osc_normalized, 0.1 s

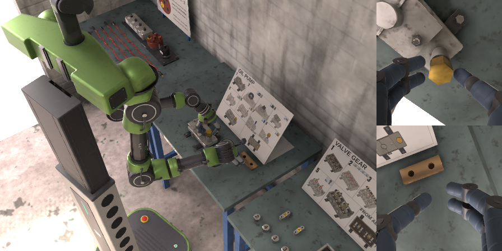R 447 -353 988, 44 -16 -88, -48 -87 -8, 18, tips 0 -18 145, 12 17 147, -12 17 146. L 500 -119 948, 0 0 -100, 44 -90 0, 35, tips 0 27 145, 12 -25 146, -12 -25 146. Base. Camera -474 -1051 2517, 45 49 -75, 68 -73 -8

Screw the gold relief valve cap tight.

[0.000, 0.000, 0.000, 0.000, 0.000, 0.000, 0.71, 0.000, 0.000, 0.000, 0.000, 0.000, 0.000, 0.000, 0.000, 0.000, 0.002, -0.003, -0.004, 0.000, 0.000, 0.000, 0.45, 0.000, 0.000, 0.000, 0.000, 0.000, 0.000, 0.000, 0.000, 0.000, 0.000, 0.000, 0.000]
